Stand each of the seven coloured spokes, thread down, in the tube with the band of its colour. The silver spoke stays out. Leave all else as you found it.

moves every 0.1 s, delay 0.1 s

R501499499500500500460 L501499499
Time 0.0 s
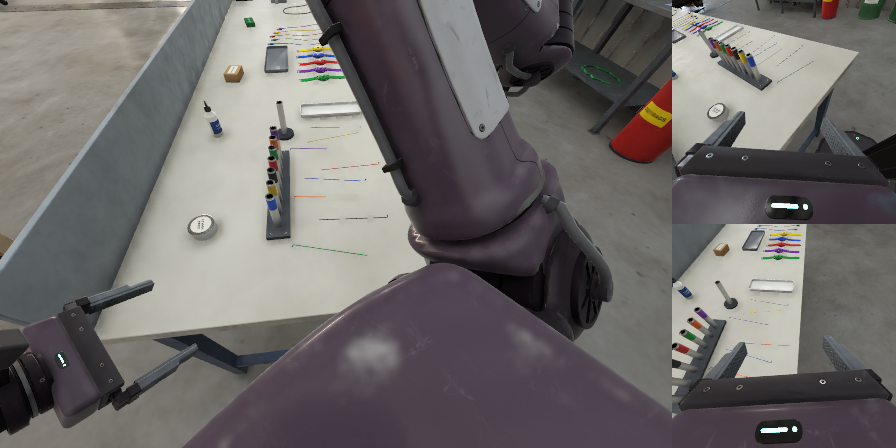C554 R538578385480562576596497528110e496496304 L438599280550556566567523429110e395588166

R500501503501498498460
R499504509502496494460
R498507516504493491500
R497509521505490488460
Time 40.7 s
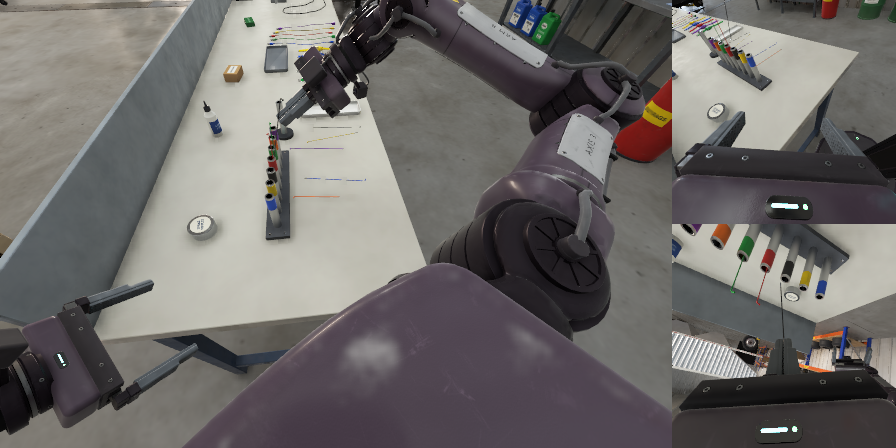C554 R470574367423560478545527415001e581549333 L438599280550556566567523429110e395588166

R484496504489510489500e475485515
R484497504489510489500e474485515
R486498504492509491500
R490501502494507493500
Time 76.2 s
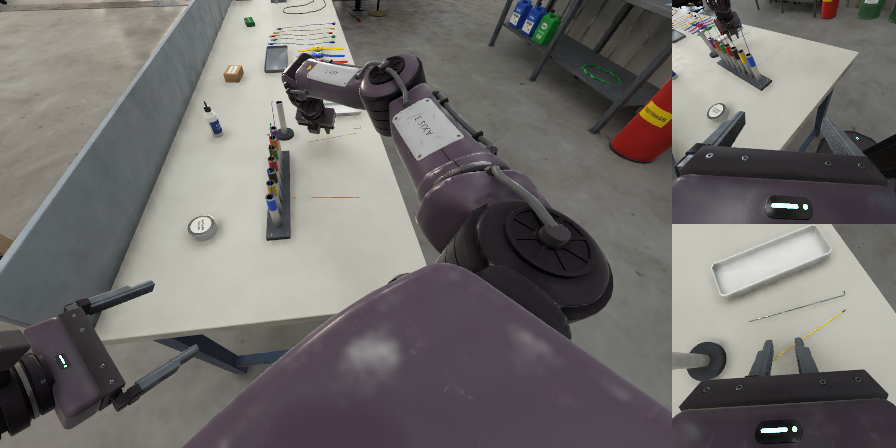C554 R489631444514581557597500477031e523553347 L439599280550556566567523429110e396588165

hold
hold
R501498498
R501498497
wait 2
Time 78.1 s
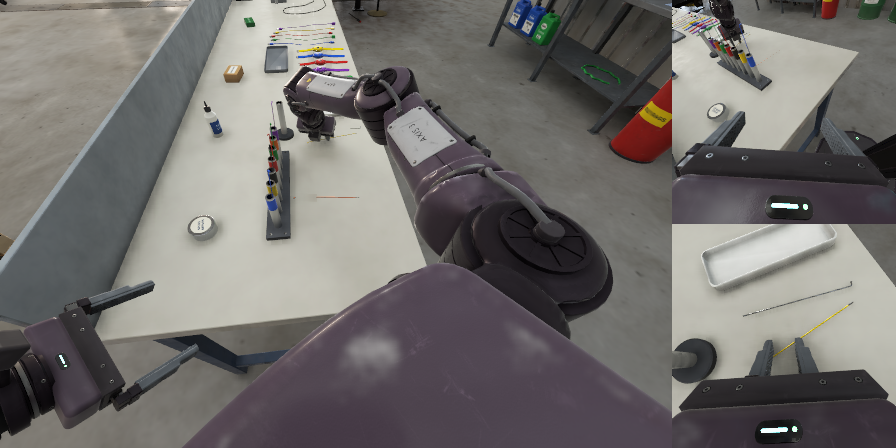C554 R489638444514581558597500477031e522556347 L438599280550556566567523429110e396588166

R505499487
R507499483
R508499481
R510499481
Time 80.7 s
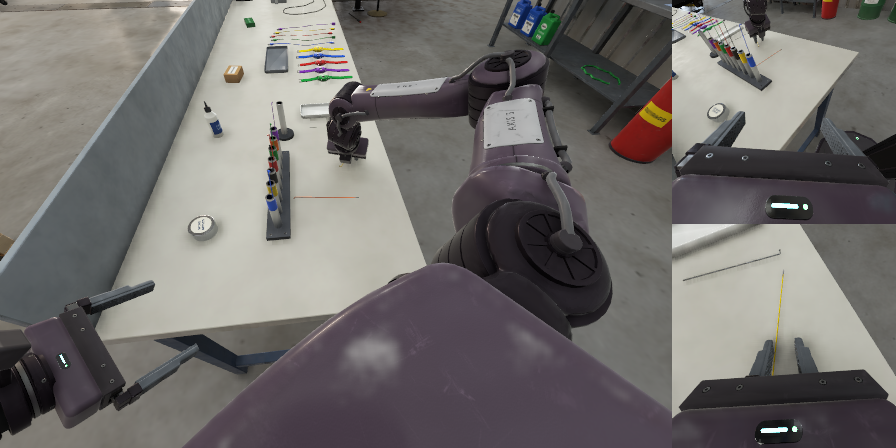C554 R512638418513581558597500477029e562550344 L438599280550556566567523429110e396588166

hold
hold
hold
R499501500
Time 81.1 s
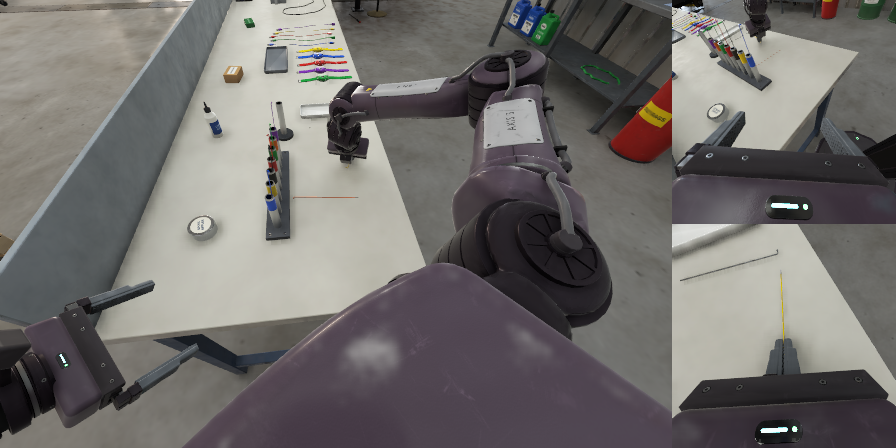C554 R512638418514581558597500477001e561550344 L438599280550556566567523429110e395588166

hold
hold
R499489495499501503500
R498478491499502507500
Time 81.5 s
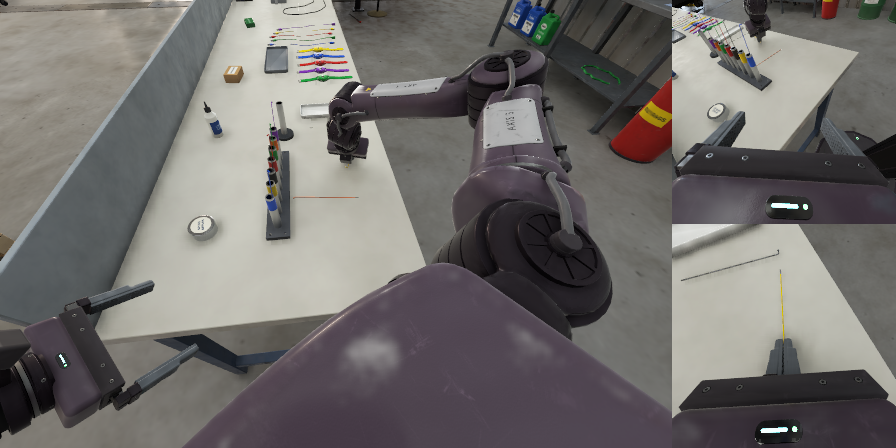C554 R512638418513581557597500477001e561550344 L438599280550556566567523429110e395588166

R496471488499503511500
R495471485498504514500
R495475487498504514500
R496482490498503511500
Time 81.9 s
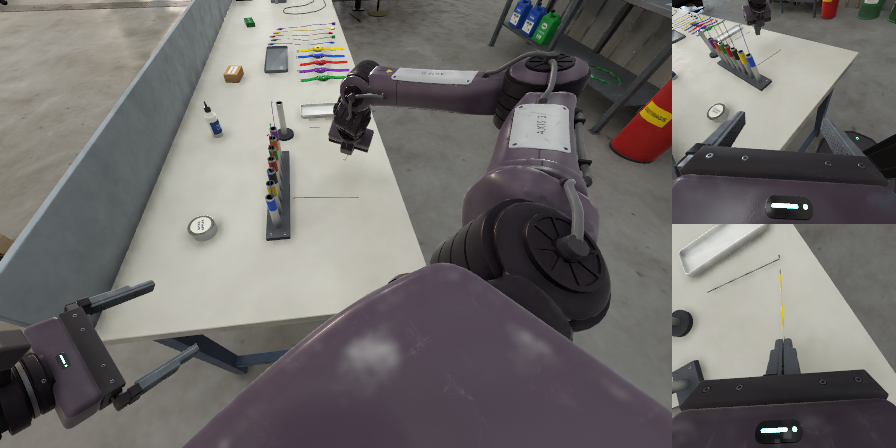C554 R510626413501583555594517472001e571549339 L438599280550556566567523429110e395588166

R497491494
hold
R499498499500500501500
hold
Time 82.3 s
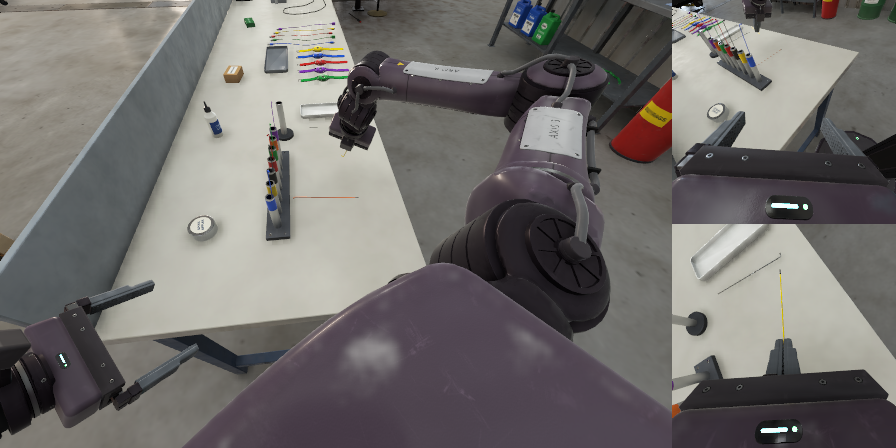C554 R509623411496584554592523470001e575549337 L438599280550556566567523429110e395588166

hold
R499492494499501504500
R496484488498502509500
R493477482496503513500
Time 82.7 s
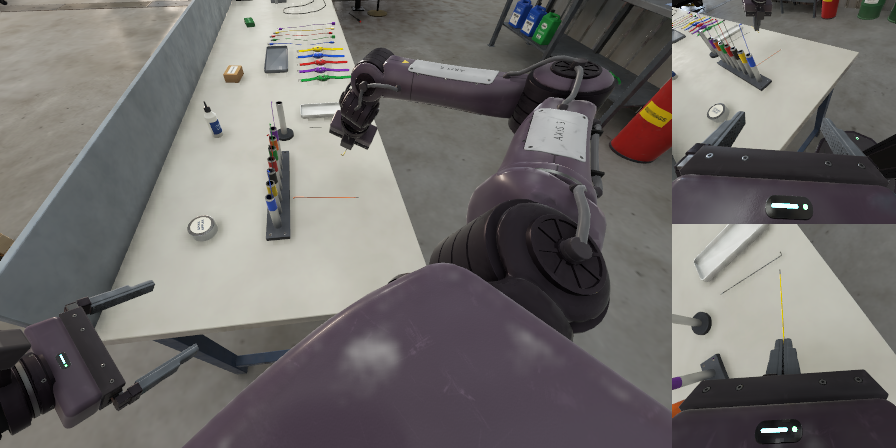C554 R509621409493585553591528468001e577549336 L438599280550556566567523429110e395588166

R491472478494504515500
R489470476493503516500
R488470474493502516500
R487470472492502516500
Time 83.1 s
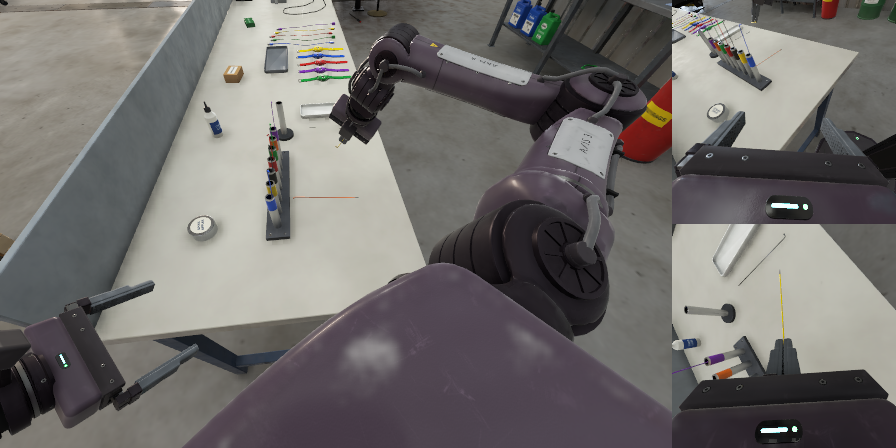C554 R504609400475585546580545461001e584551331 L438599280550556566567523429110e395588166

R487470471490502515500
R485471470489502515500
R484471470489502514500
R483472470488501513500e501503498
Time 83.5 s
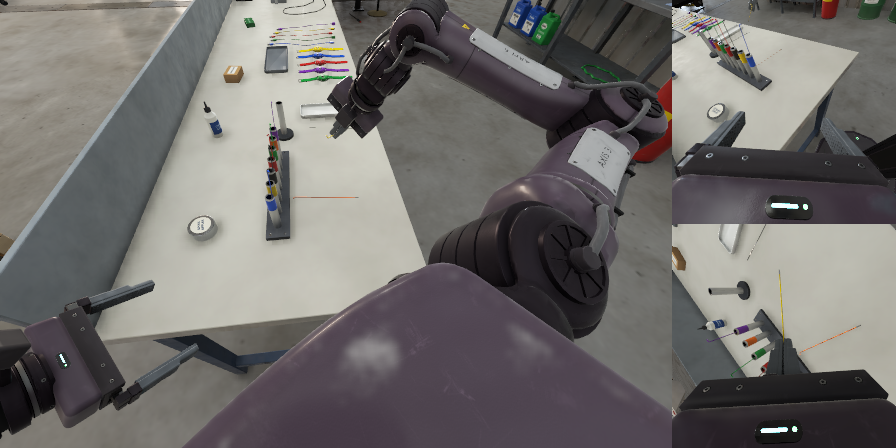C554 R497596388456583535567556451001e589553326 L438599280550556566567523429110e395588166

R482473470487501513500e499502500
R481475471486501512500e497500502
R481475472485501511500
R480478474485501510500
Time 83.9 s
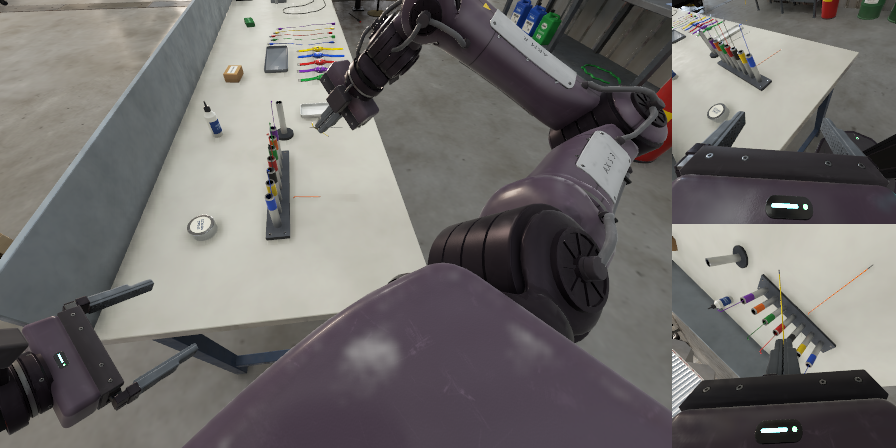C554 R489584375442579520555557438001e590554325 L438599280550556566567523429110e395588166

R480480475484502509500
R480482477484502508500
R480484480484502507500
R479487483483502506500
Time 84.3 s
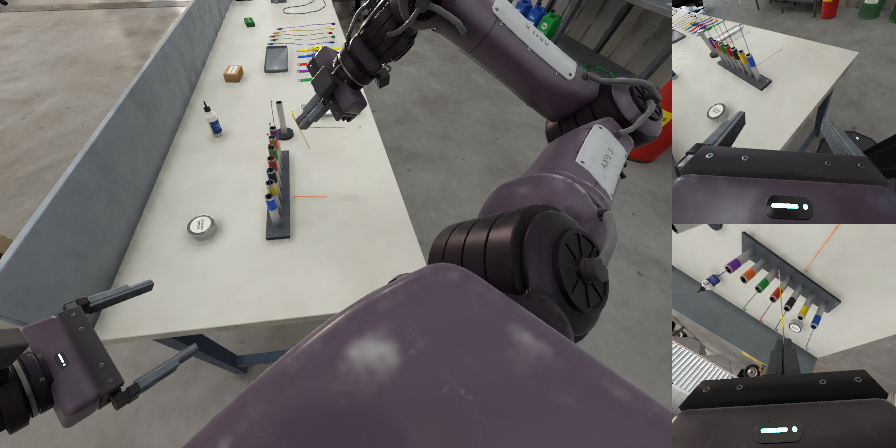C554 R480575365432573504545546424001e588552327 L438599280550556566567523429110e395588166

R480489486482503505500
R480491489482504505500
R481493491483504504500
R482497493483504503500
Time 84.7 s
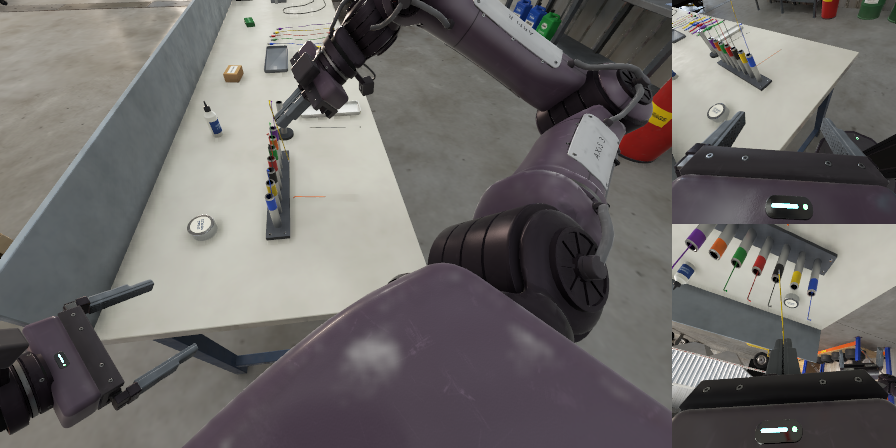C554 R470571360426566487537524410001e583549331 L438599280550556566567523429110e395588166

R482499496484505502500
R485500498486505501500
R489501499489504501500
R493501500493503500500
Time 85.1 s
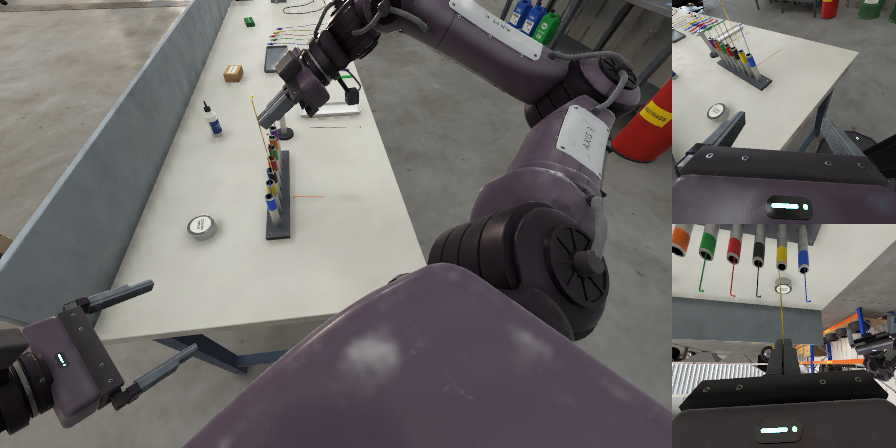C554 R464571359423561479531506405001e581547333 L438599280550556566567523429110e395588166

R496500500495502500500
hold
hold
hold
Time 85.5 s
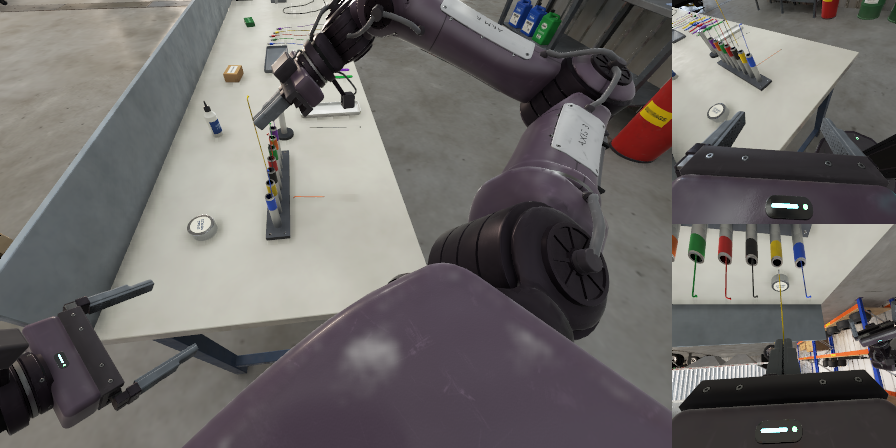C554 R462572359423559477529500404001e579547334 L438599280550556566567523429110e395588166

R499504499
R498509500
R498510500
R499507499
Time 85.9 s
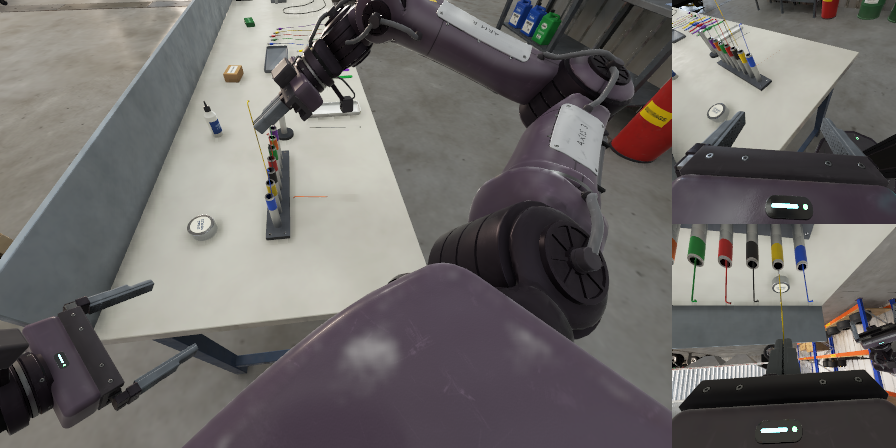C554 R462574360423559477529500404001e579547334 L438599280550556566567523429110e395588166

R500506498
R501507498
R501514499
R500523499
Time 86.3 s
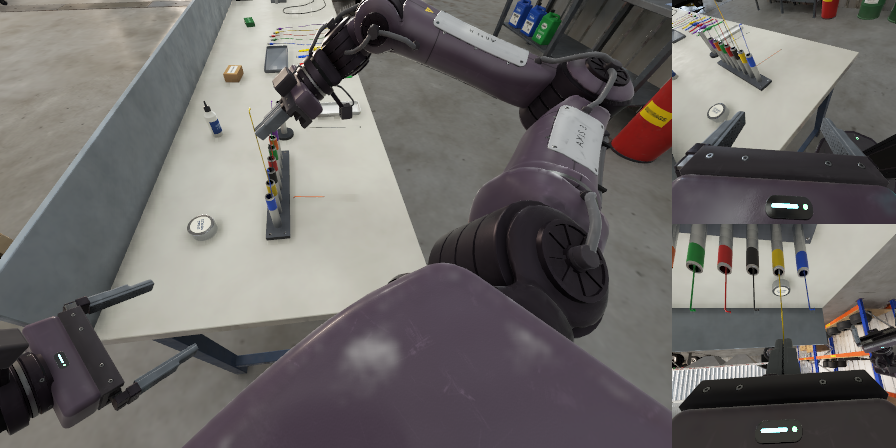C554 R461578360423559477529500404001e579548334 L438599280550556566567523429110e395588166

R500532499
R500537499
R501538499
R501534499e499500500
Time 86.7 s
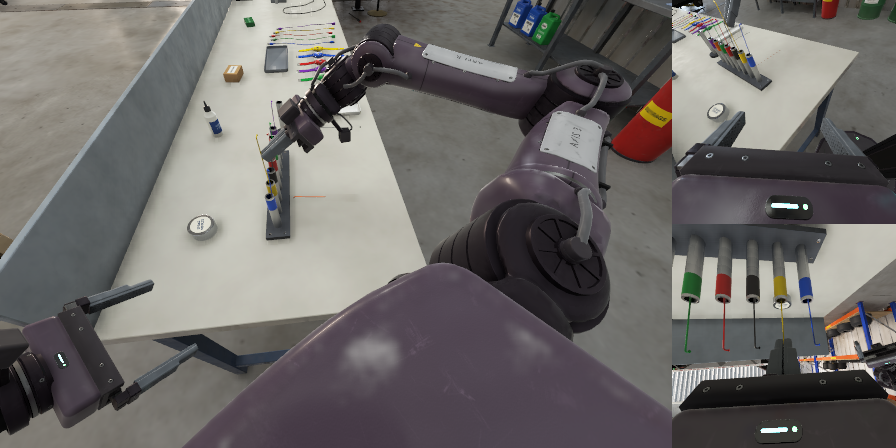C554 R461593360423559477529500404001e580550333 L438599280550556566567523429110e395588166

R501523499
R500510499
R500505498
hold
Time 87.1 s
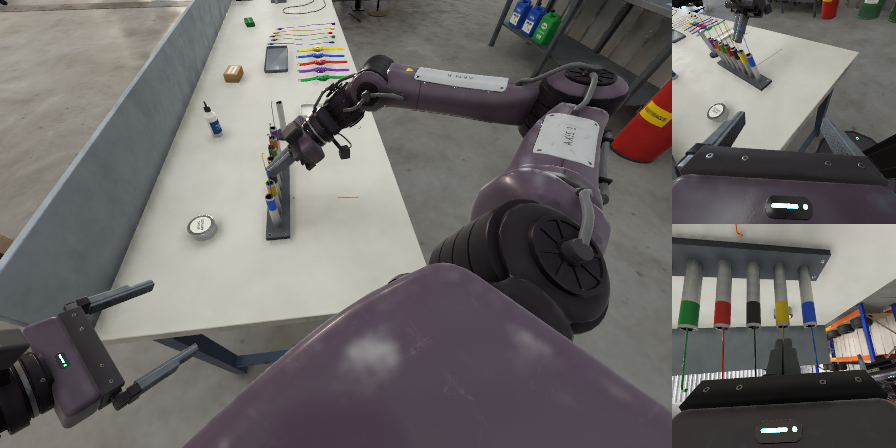C554 R461602360423559477529500404001e580550334 L438599280550556566567523429110e395588166

hold
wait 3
R500499500
hold
R500499499
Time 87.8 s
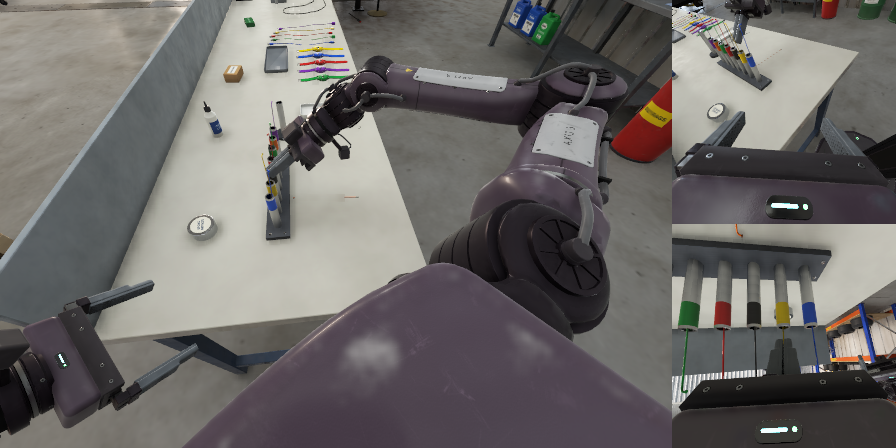C554 R461603360423559477529500404001e580550334 L438599280550556566567523429110e395588166

hold
hold
R500499498500500500515
hold
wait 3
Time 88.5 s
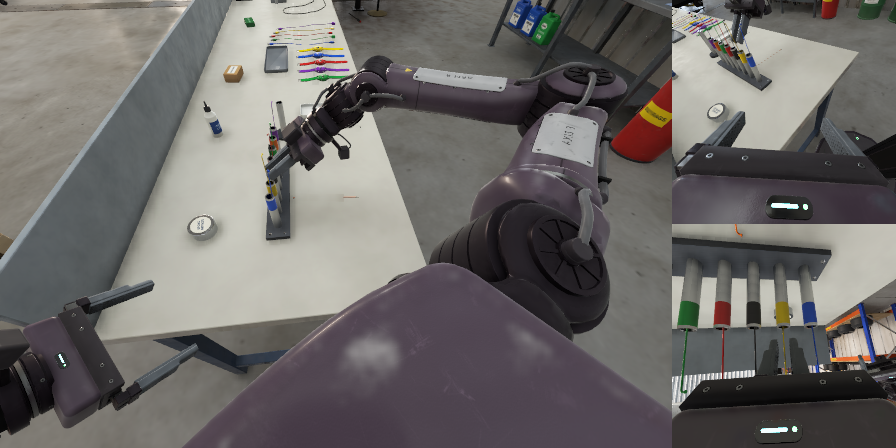C554 R461603360423559477529500404016e580550334 L438599280550556566567523429110e395588166

hold
hold
hold
R509494502501501497500
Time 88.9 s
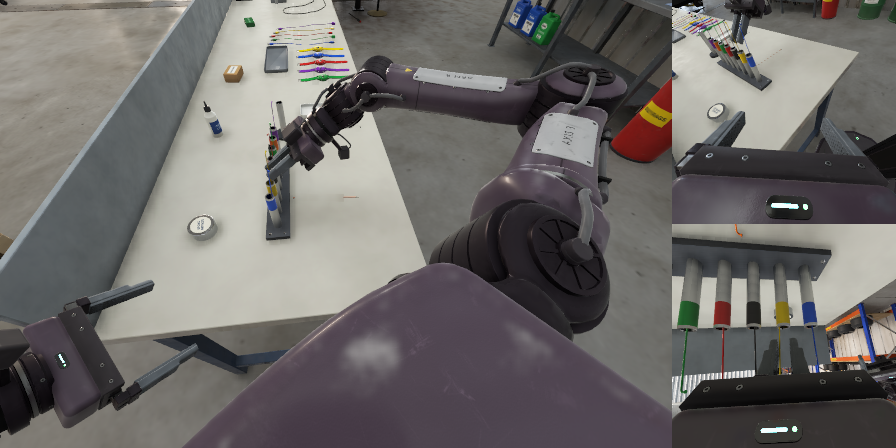C554 R461603360423559477529500404016e580550334 L438599280550556566567523429110e395588166

R518491505501502492500
R521493507502503488500
R520498509503505485500
R517503510503505484500
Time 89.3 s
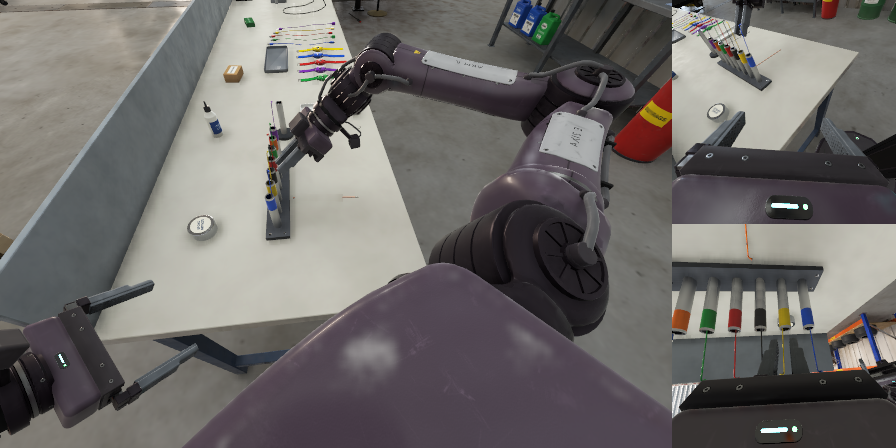C554 R468600363431569481525498403016e581550333 L438599280550556566567523429110e395588166

R515509510502505483500
R513514510502505483500
R511518510503505483500
R509522510503505483500
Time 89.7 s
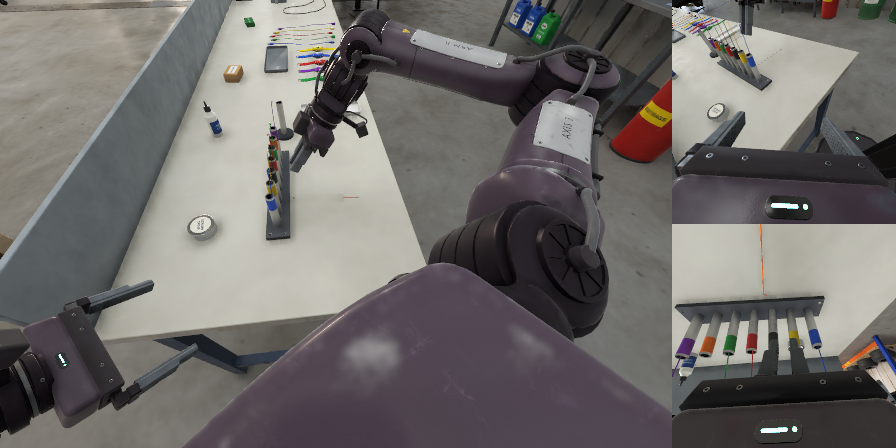C554 R475605368449585489516496401016e576547336 L438599280550556566567523429110e395588166

R507525509503505484500e473488512
R505527508502505484500
R503528508503505483500
R502531506503505483500
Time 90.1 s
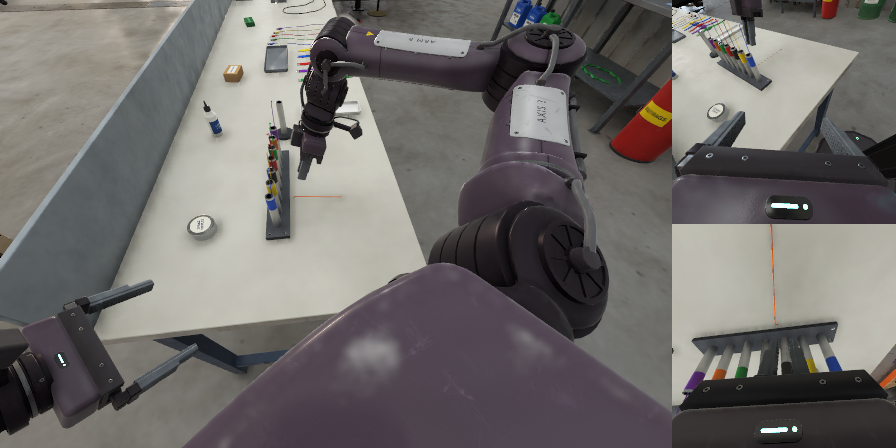C554 R478617372471596495508497400016e565542342 L438599280550556566567523429110e395588166

R502529504503505484500
R502525502502504487500
R501519501502503490500
R501512500502502493500
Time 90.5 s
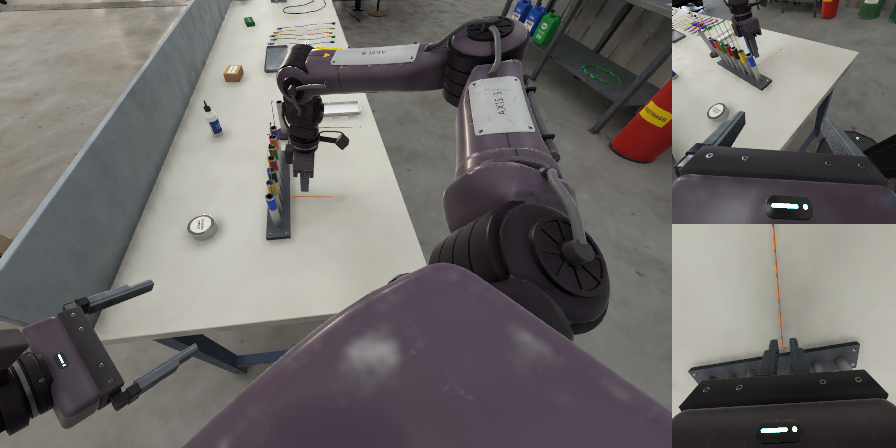C554 R479629374493600499501499400016e550541346 L438599280550556566567523429110e395588166

R500507499501501495500
hold
R501501499
hold
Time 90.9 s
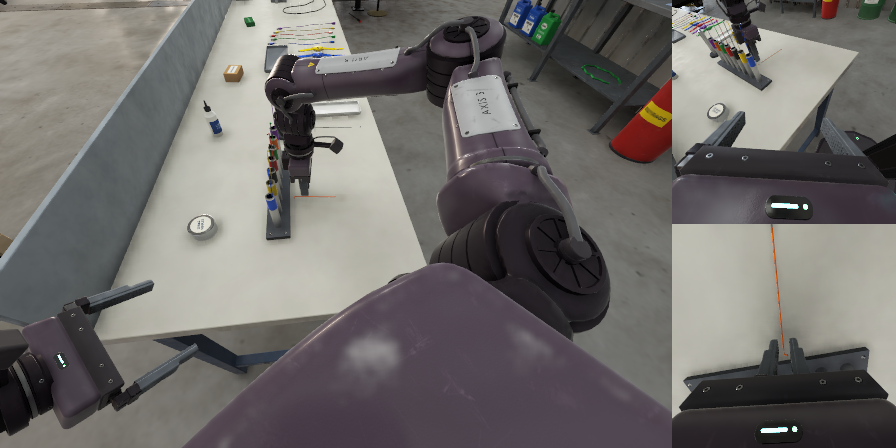C554 R478632375500600500499500400016e544541347 L438599280550556566567523429110e395588166

R501499499
R500499499
R500505500
R500511500
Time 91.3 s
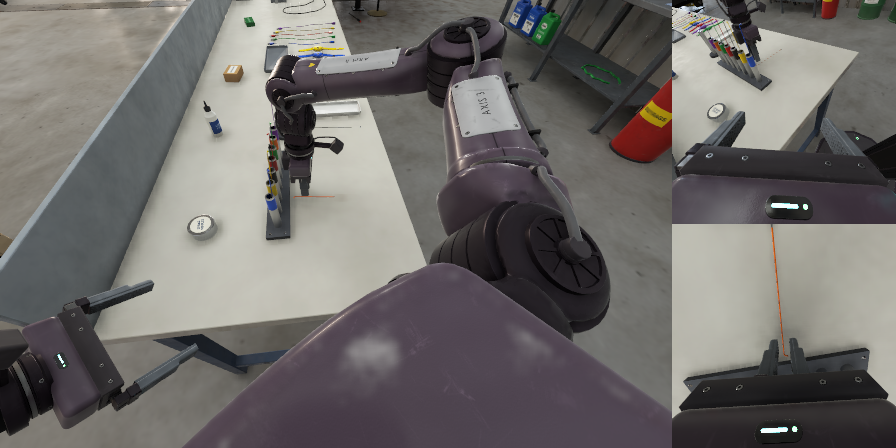C554 R478633375499600500499500400016e544541347 L438599280550556566567523429110e395588166

R500512500500501500500
R500510500
R500508499
R501506499
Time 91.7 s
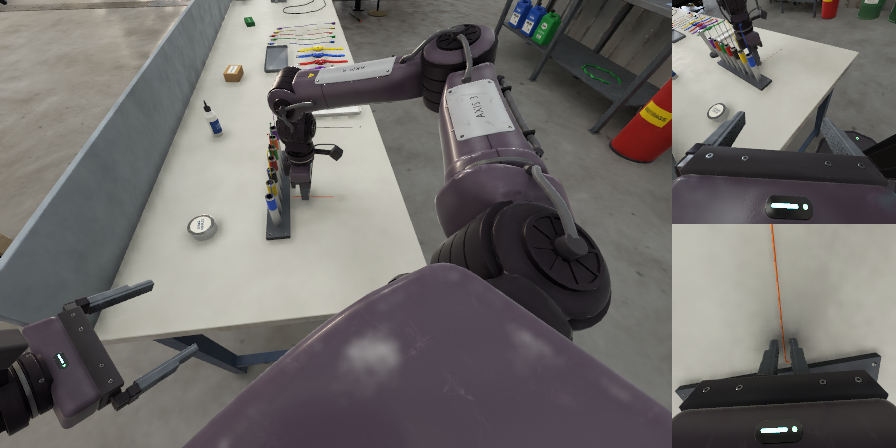C554 R478638375500600500498500400016e543544348 L438599280550556566567523429110e395588166

hold
hold
hold
R501501499500500500485
Re496497500
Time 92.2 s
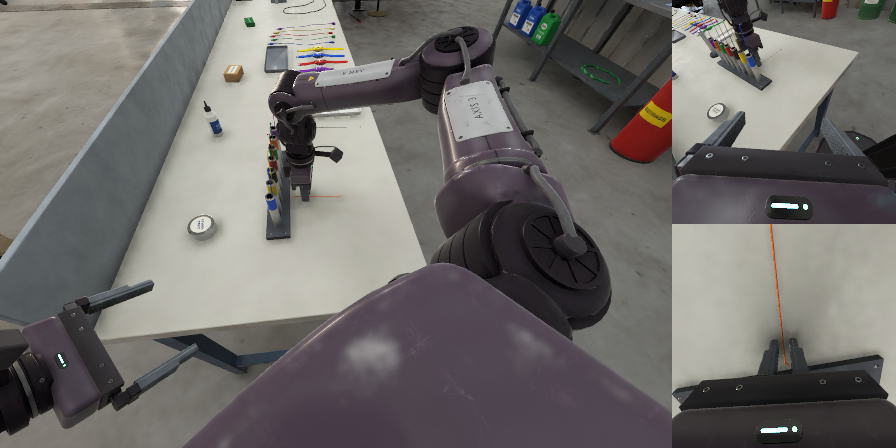C554 R478639375500600500498500400016e543544348 L438599280550556566567523429110e395588166

hold
hold
hold
hold
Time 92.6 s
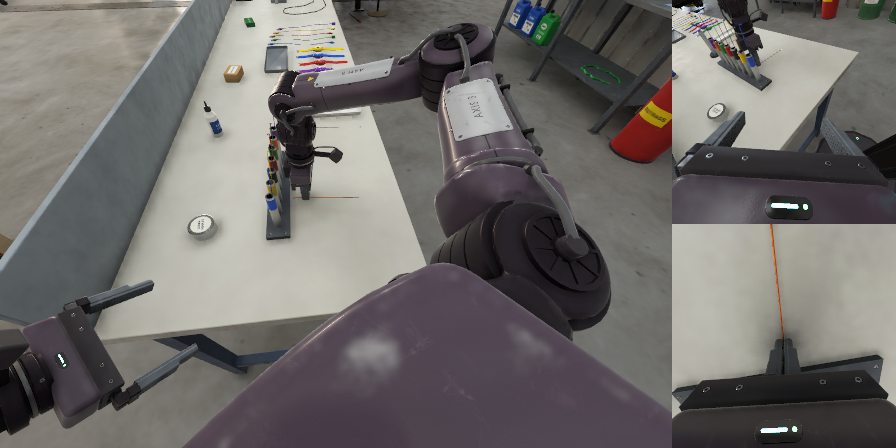C554 R478639375500600500498500400001e542543348 L438599280550556566567523429110e395588166

hold
hold
R501487502500499502500
R500473504500499505500
R499463505499499511500
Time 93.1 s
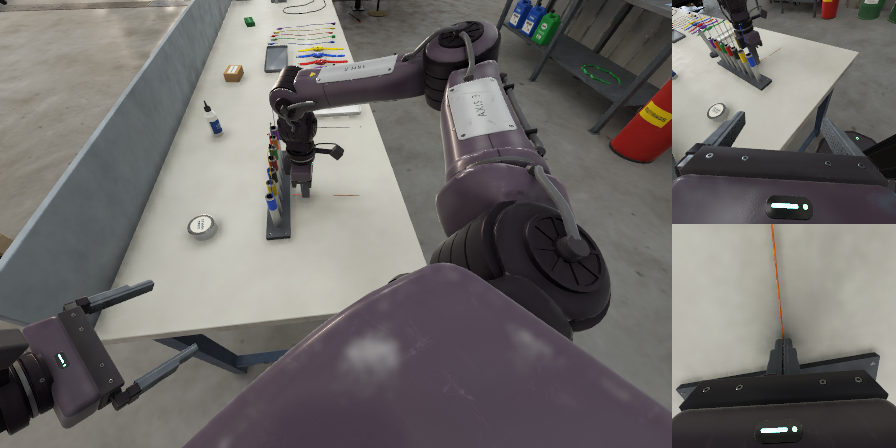C554 R478635376497600500499500400001e544543347 L438599280551556566567522429110e396588166

R499460505498498515500
R499465505498498514500
R498474504499498511500
R498486502499499506500
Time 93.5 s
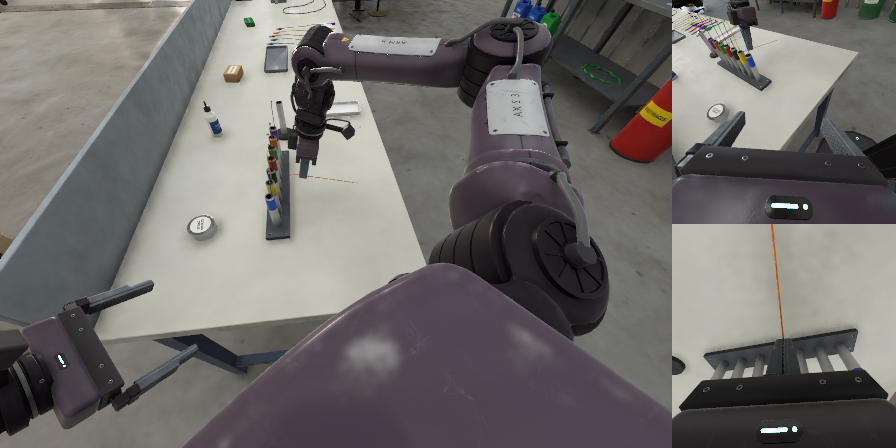C554 R477620378478597497502498400001e556541345 L438599280550556566567523429110e395588166

hold
hold
hold
R501499499
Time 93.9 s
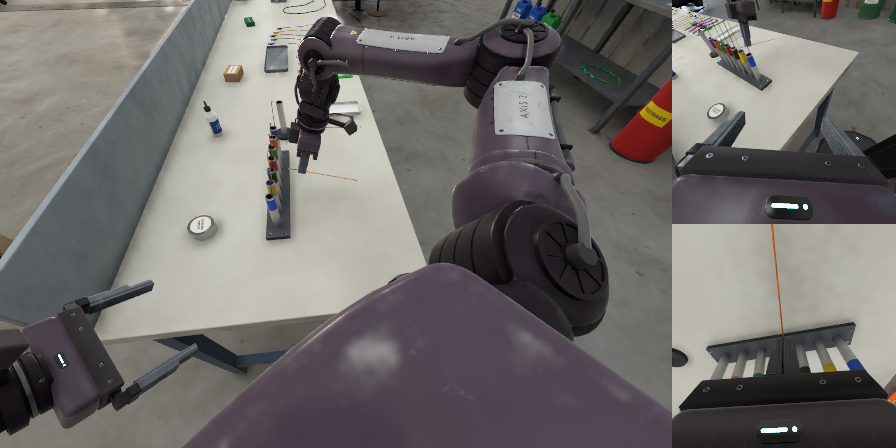C554 R477618379475597496502497400001e559541344 L438599280550556566567523429110e395588166

hold
R500494500500500503500
R498484503499499507500
R497474506499498512500
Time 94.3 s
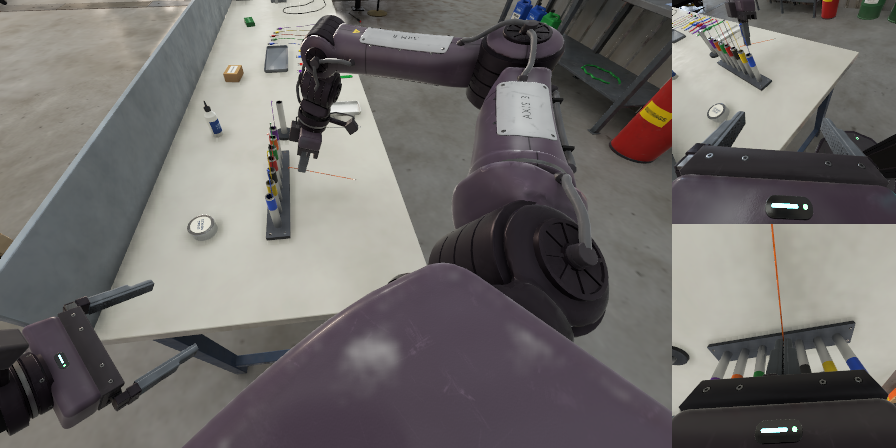C554 R477616379472596496503497400001e560541344 L438599280550556566567523429110e395588166

R496467509499498516500
R496465510498498517500e514500494
R494464511497498517500e512498495
R493465512497498518500
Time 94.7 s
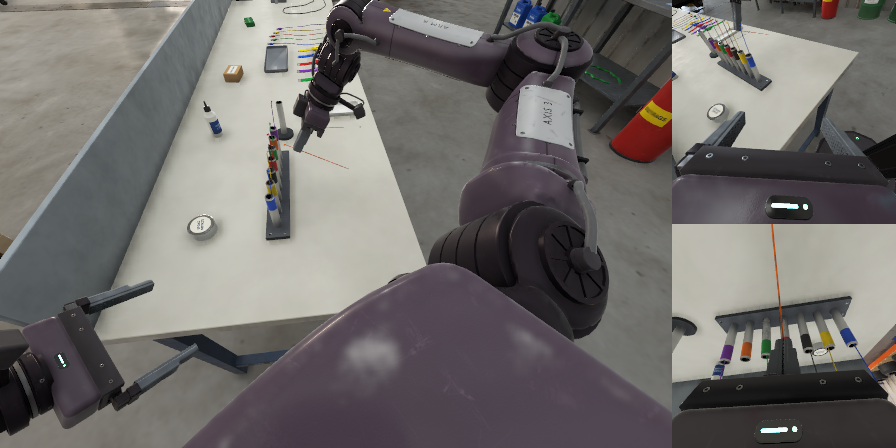C554 R475602384450586493507495400001e566542341 L438599280550556566567523429110e395588166

R492466512498497518500
R492468512498497518500
R491469511498498518500
R491471511498498518500
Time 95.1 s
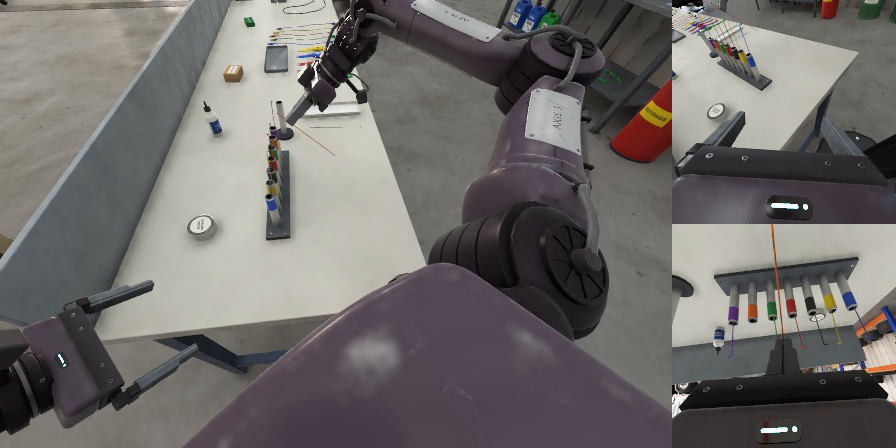C554 R471588390429569487512495401001e570543339 L438599280550556566567523429110e395588166

R490473511498498518500
R489476511498498518500
R488477511498498518500
R487479511498498518500
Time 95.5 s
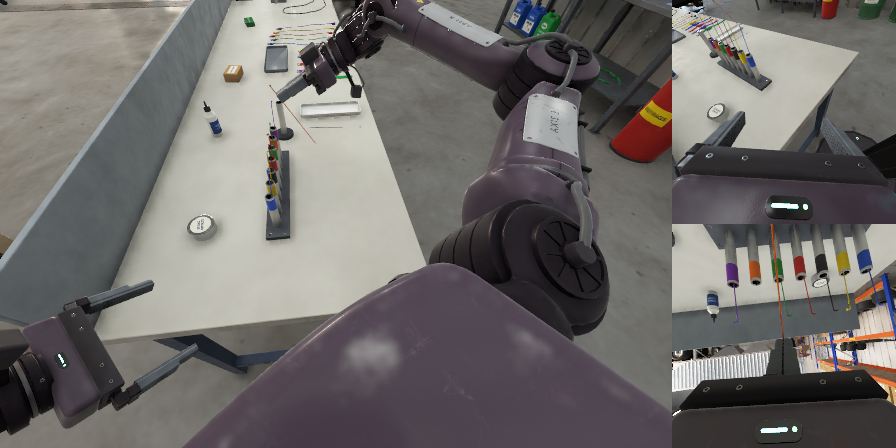C554 R467576396413547483517496402001e570545339 L438599280550556566567523429110e395588166

R487482509498498518500
R487485508498498519500
R487488508498498519500
R488492506498498517500
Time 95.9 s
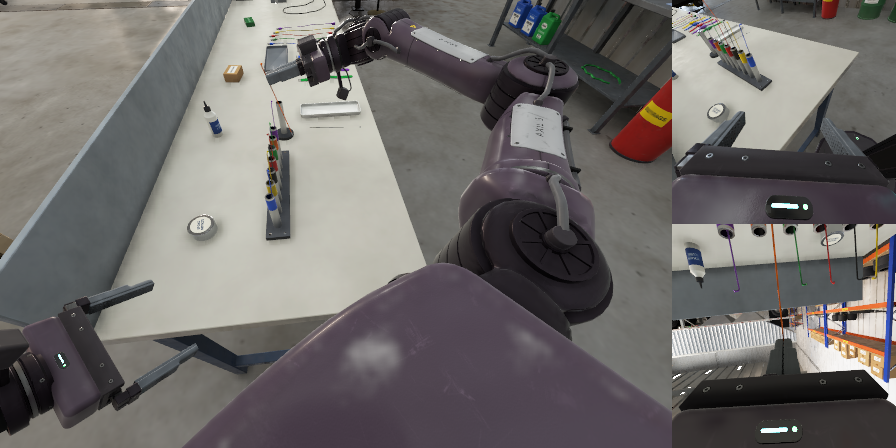C554 R461569400404520478522498402001e568550341 L438599280550556566567523429110e395588166

R490495504498498514500
R492497502498499510500
R494498500499500507500
R497498499500500504500
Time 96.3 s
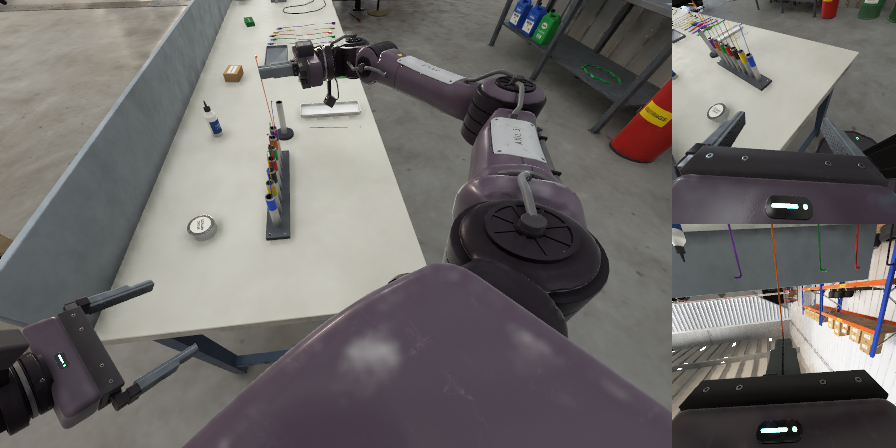C554 R457567403403502476524500403001e564558342 L438599280550556566567523429110e395588166

R499498499500500502500
hold
R500499498
hold
R500502498
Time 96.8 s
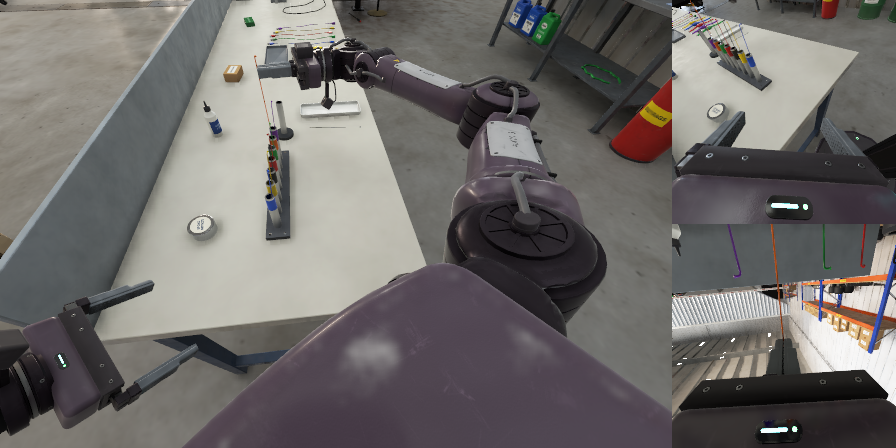C554 R456567403403499475525500403001e563560343 L438599280550556566567523429110e395588166

R500507498
R500509498
R500508499
R500507498
